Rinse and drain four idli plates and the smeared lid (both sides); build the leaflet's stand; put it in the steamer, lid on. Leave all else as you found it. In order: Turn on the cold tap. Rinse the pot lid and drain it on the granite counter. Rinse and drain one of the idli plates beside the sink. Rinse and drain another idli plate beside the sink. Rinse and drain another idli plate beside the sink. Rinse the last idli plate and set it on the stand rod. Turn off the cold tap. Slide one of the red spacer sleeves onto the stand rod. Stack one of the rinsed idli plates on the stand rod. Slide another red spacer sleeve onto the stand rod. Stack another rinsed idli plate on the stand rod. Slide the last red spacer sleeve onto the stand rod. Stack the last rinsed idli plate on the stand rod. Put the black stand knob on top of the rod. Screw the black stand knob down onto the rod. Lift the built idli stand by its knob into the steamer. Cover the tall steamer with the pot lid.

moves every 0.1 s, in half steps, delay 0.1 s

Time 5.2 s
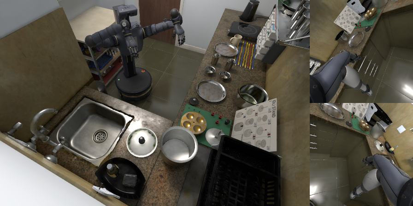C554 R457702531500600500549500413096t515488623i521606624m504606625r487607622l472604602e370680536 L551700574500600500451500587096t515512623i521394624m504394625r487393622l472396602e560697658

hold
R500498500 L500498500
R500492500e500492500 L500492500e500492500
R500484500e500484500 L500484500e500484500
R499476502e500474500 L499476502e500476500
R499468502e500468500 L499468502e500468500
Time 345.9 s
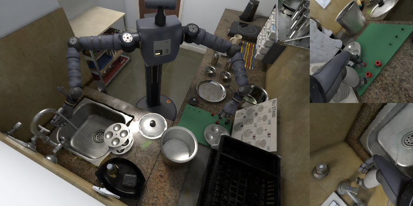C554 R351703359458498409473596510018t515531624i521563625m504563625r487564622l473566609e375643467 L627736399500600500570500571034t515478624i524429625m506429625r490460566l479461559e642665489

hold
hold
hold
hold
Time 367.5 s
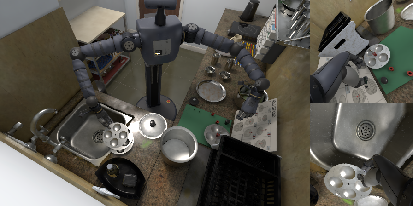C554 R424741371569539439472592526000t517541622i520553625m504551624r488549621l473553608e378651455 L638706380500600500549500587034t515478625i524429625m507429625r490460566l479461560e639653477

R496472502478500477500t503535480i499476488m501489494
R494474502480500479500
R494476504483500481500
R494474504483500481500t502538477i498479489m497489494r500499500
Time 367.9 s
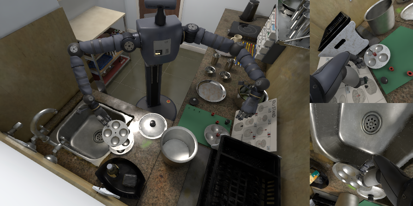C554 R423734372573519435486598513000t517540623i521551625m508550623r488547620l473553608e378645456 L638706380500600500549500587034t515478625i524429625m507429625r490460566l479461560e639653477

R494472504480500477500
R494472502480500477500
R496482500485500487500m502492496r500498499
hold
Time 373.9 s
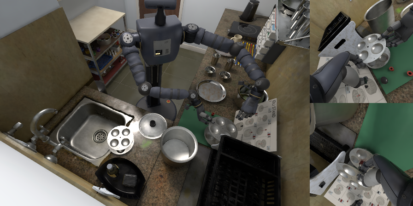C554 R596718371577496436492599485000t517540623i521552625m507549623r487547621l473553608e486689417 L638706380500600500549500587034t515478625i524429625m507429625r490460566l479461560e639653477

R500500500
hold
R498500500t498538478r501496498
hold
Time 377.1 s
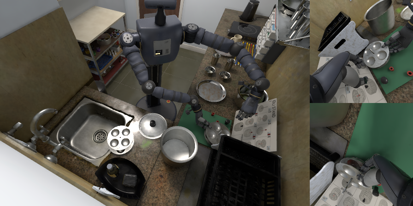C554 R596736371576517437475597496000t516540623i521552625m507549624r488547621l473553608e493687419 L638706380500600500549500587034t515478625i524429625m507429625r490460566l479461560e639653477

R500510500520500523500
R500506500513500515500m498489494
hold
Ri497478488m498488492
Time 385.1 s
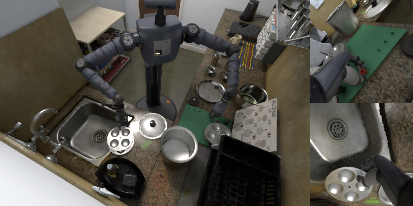C554 R442745373507553416496585553007t515537625i521556626m504563625r488560622l472557609e386664442 L613746406500600500570500571017t515469625i524438625m507436625r490460566l479461560e642667493

Rt501507498i500495498m500498499r500498499l500498500 Lt500499500i499500500m500502500r499500500l500501500
Rt503524489i499486494m501493497r500496499 Li500499500
Rt505536478i498477489m501489495r500495498l501500500
Rt506539475i498474487m501489495r500495498 Lt499500500
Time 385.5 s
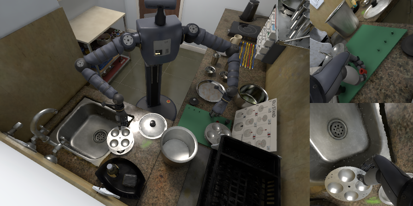C554 R442745373507553415496585553000t515543623i522555625m504558623r487559621l472555609e386663442 L613746406500600500570500572016t515469625i523438625m507437625r490460566l479461560e642667493

Rt506536477i497473487m500492497r501494498l501498499
Rt505535478r501494498 Lm499501500
hold
Rl501498499 Lt500499499
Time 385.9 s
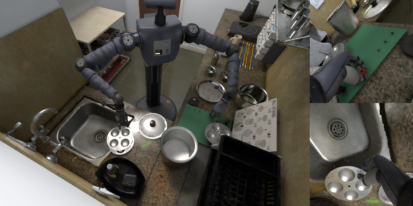C554 R442745373507552415496585552000t515543623i522555626m504557623r488558621l472554609e386663442 L613746406500600500570500571016t515469625i524438625m506438625r490460566l479461560e642667493

Lm500502500
L500490500t500498499
L500474500e506480502
R500494500494500500500 L500458494500502500500t500498500
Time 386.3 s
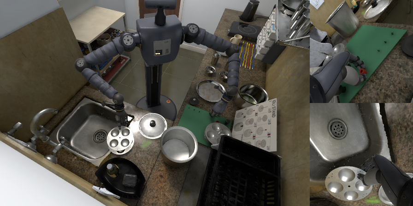C554 R442745373507552415496585552000t515543623i522554626m504556623r488557621l472554608e386664442 L613744406500600500570500571016t515469624i524438625m506438626r490460566l479461560e643666493

R498482502478500500500 L501448484502504500500
R498474504468500498500 L500440470504506500500
R498470506464500497500 L500432448506508500500m501501499
R500466506464500497500t505537478i497473486m500493497 L499428432506508500500
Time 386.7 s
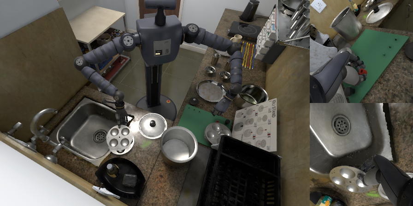C554 R441740374507534406497594533000t515543623i522554626m504556623r488556621l473552608e384662446 L614732400500600502573498568016t515469624i524438625m506438626r490460566l479461560e642662488

R499466508464500497500 L498430422504508502500t500498500
R501466508462500497500 L498438418
R499466510462500497500t506538476l500501501 L494444414e462480416
R501472510470500498500 L492450412500498500500
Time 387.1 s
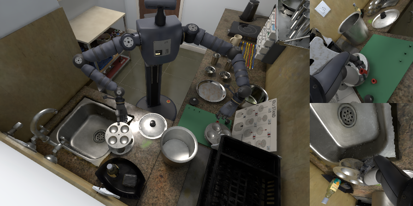C554 R441732375508507401499600507000t515542623i521553625m504555623r488556621l473552608e382661449 L613718382499600505575498566016t515468625i524438625m507438625r490460566l479461560e636659472

R500486506484498499500 L490454411498496500500m499502499
L486466413496494498500
Rl500499500 L484480417492494497500
L490498439t500498499
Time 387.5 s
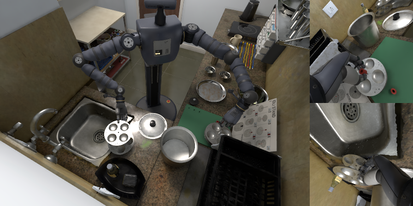C554 R441730376508500400500600500000t515542623i521553626m504555623r488556621l472553609e381660450 L610711364499600502573499568015t515468625i524438625m506438625r490460566l479461560e624657455

L496518472496498498500
L500522494
L502512502
L502502502
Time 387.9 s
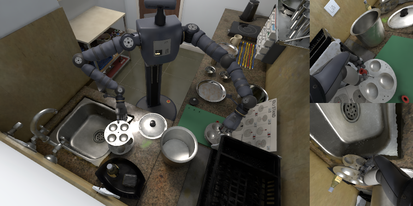C554 R441730376508500400500600500000t515542623i521553626m504555623r488556621l472552609e381660450 L609714360500600500573500569015t515468624i524438625m506438625r490460566l479461560e620658452

hold
hold
hold
Lt500498500
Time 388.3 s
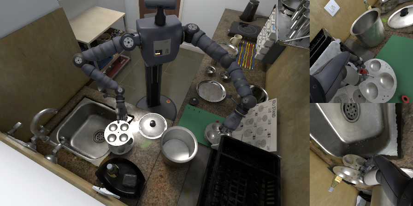C554 R441730376508500400500600500000t515542623i521553626m504555623r488556621l472552609e381660450 L609714360500600500572500569015t515468624i524438625m506438625r490460566l479461560e620659452

R500498502 L502498504
R500498502
hold
hold
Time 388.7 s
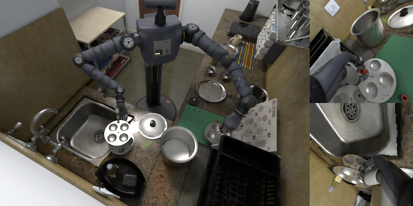C554 R441730376508500400500600500000t515542623i521553626m504555623r488556621l472552609e381660450 L610714360500600500572500569015t515468625i524438625m506438625r490460566l479461560e621658452

R540486499492492495500 L502504502m501502500
R580472498483484487500 L506508502
R600466501481480485500 L506512502
R600468503481480487500 L502514502
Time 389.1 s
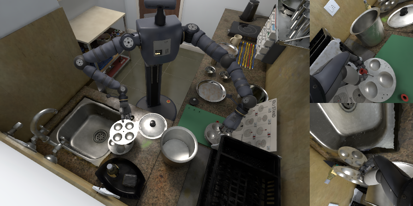C554 R455725376517491402507599492000t515542623i521553625m504555623r488556620l472552609e384666447 L610715360500600500572500569015t515468625i524438625m507438626r490460566l479461560e620659452

R599470507479480489500e528544472 L500520502
R597474509479480489500 L500526500m499503499
R599476513481478491500 L500538500
R598480519482478495500 L500546500t500497499
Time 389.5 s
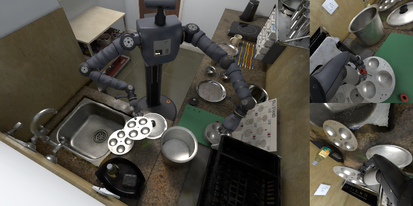C554 R477718378530475408517597480000t515542623i521553625m504555623r488556620l472552609e390676442 L610721360500600500572500569015t515468625i524438625m506438626r490460566l479461560e619662452

R598482525482478499500 L500550500
R596486529482478501500 L500546500
R594486531484478505500 L500536502m500502498
R595486533487478509500e550538470 L500524500
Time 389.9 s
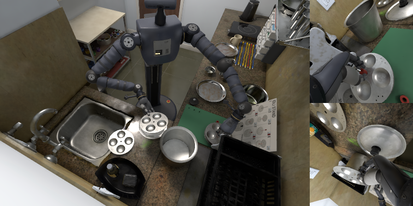C554 R498715384545465418519594471000t515542623i521553625m504555623r488556620l472552609e400687437 L610731361500600500573500569015t515468624i524438625m506438625r490460566l479461560e616667450

R595484535491478511500e554530466 L500510500
R595484535495478512500e558526464
R596486531501478514500
R598488529507480514500 L500500500m500502500
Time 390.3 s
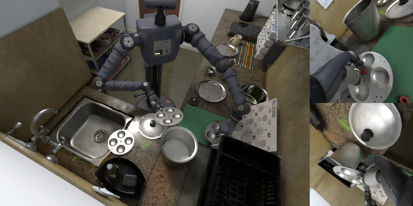C554 R519712392560467427516594470000t515542623i521553625m504555623r488556620l472552609e412693429 L610732361500600500572500569015t515468624i524438625m506438625r490460566l479461560e615668450

R600492525515480513500
R600494521519482513500
R602498519523484512500t506538477i498473485l500499500
R602502519525484512500
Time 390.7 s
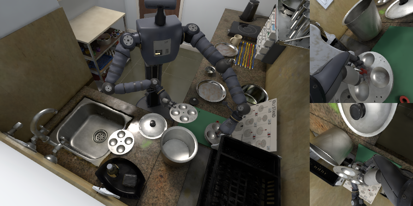C554 R541711397572482433510598485000t515542623i521553625m504555623r488556620l472552609e430695419 L610732360500600500572500569015t515468624i524438625m506438625r490460566l479461560e615668450

R601504517527484512500 Lt499497499
R593506515525486510500
R559504512517492507500m501495498l501501500
R520500505
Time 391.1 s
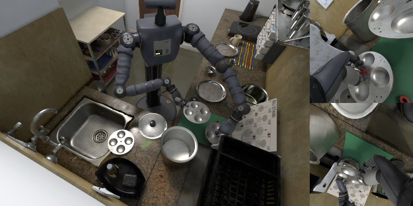C554 R560713400579499438503600502000t515542623i521553625m504555623r488555620l472551609e448692413 L611732360500600500572500569015t515468624i524438625m506438625r490460566l479461560e615668450

hold
hold
hold
hold
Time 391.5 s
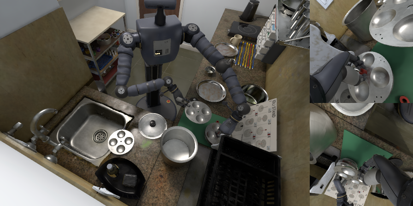C554 R560713400579499438503600502000t515542623i521553625m504555623r488555620l472552609e448692413 L610732360500600500572500569015t515468624i524438625m506438625r490460566l479461560e615668450

Lt500499500i500498500m499500499
R498500502500500498500 Lt500508500i500491500m499491499
Lt500510500m499489499
Lt500510500m500491500
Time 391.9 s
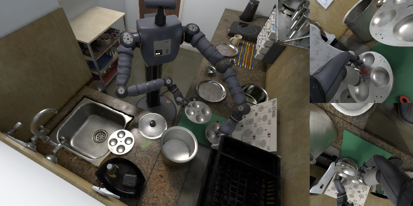C554 R560713400579499438503600502000t515542623i521553625m504555623r488555620l472552609e448692413 L610732360500600500572500569028t515474624i524431625m505431624r490460566l479461560e615668450

Lt500504500m501497501
hold
hold
hold
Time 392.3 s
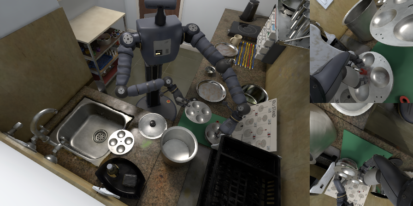C554 R560713400579499438503600502000t515542623i521553625m504555623r488555620l472552609e448692413 L610732360500600500572500569034t515478624i524429625m506428625r490460566l479461560e615668450

L500498502
L500472502e514478505
L502434500
L511412507500496502500
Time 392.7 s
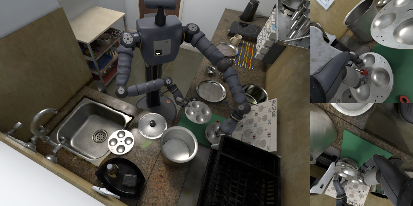C554 R560713400579499438503600502000t515542623i521553625m504555623r488555620l472552609e448692413 L611726360500600500572500569034t515478624i524429625m506428625r490460566l479461560e618663451

L519416517500490504500l500499500
R500498500 L540432529502482502500
L561452542502478502500
L574468551500476502500e557478566
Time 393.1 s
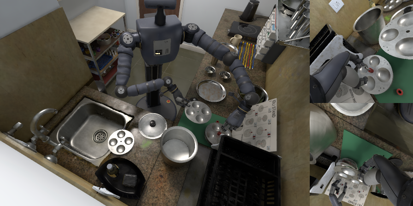C554 R560713400579499438503600502000t515542623i521553625m504555623r488555620l472552609e448692413 L619711366499600501564500577034t515478624i524429625m506428625r490460566l478461560e628657460

L574476555500476500500e553476568
L574478555500480498500
Rr500498500l500499500 L572480555500482498500
L551486538500488498500
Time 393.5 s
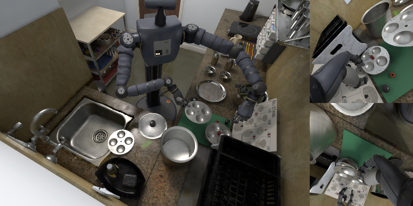C554 R560713400579499438503600502000t515542623i521553625m504555623r488556621l472552609e448692413 L635706378500600500551500586034t515478624i524429625m506428625r490460566l478461560e638653475

L521494517
Rr500496499l500501500 L502500502
hold
hold
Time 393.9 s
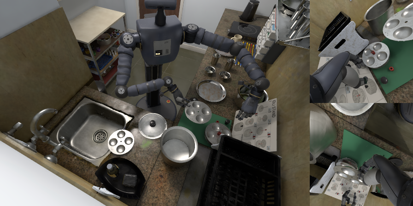C554 R560713400579499438503600502000t515542623i521553625m504555623r487555621l471552609e448692413 L638706380500600500549500587034t515478624i524429625m506428625r490460566l478461560e639653477

hold
R527500480t505538477l502499500
R553500458
R566500447498500498500
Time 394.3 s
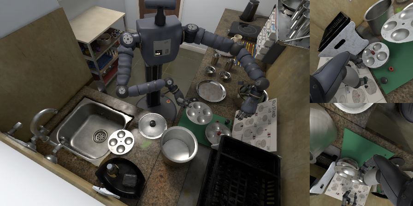C554 R565713396579499438503600502000t515542623i521553625m504555623r487555621l472552609e453691412 L637705380500600500549500587034t515478624i524429625m506428625r490460566l478461560e639653477

R566500447
R565498449l499500500
R563496449498498498500
R563498449
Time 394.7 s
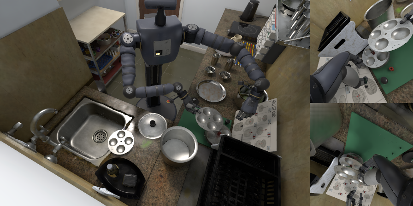C554 R580713384579497438504600501000t515542623i521553625m504555623r487555621l471551609e465688410 L638706380500600500549500587034t515478624i524429625m506428625r490460566l478461560e639653477

R561500450
R555502456498500500500
R545504463
R532510476
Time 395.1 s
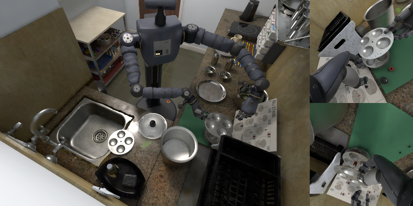C554 R591714375579496439504600500000t515542623i521553625m504555623r487555621l471551609e477685411 L638706380500600500549500587034t515478624i524429625m506428625r490460566l478461560e639653477

R519512485
R513514489
R511514489
R508510493
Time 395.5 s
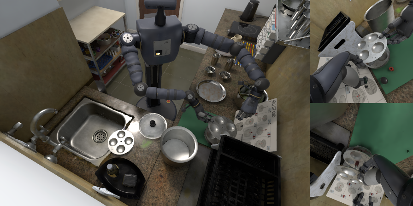C554 R595717372579496439504600500000t515542623i521553625m504555623r487555621l471551609e481685412 L637706380500600500549500587034t515478624i524429625m506428625r490460566l478461560e639653477

hold
hold
R498498500
hold
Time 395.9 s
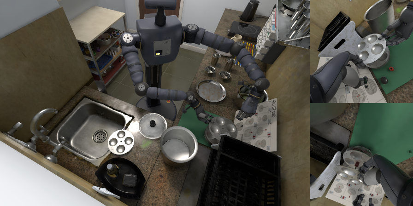C554 R596717371579496439504600500000t515542623i521553625m504555623r487555621l471551609e481685412 L637706380500600500549500587034t515478624i524429625m506428625r490460566l478461560e639653477

hold
R500504500500500498500
R500508498498500496500
R500508498
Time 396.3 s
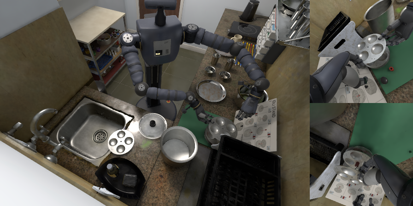C554 R596718371579495439505600499000t515542623i521553625m504555623r487555621l471551609e481685413 L638706380500600500549500587034t515478624i524429625m506428625r490460566l478461560e639653477

R500508498498500498500
R498510500
R498512502
R500512502
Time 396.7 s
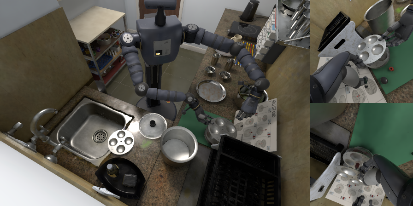C554 R595720371579494439506600498000t515542623i521553625m504555623r487555621l471551609e481687413 L638706380500600500549500587034t515478624i524429625m506428625r490460566l478461560e639653477

R500512500
R500512500t506537478m500496499r501496498l501500500
R500512500
hold
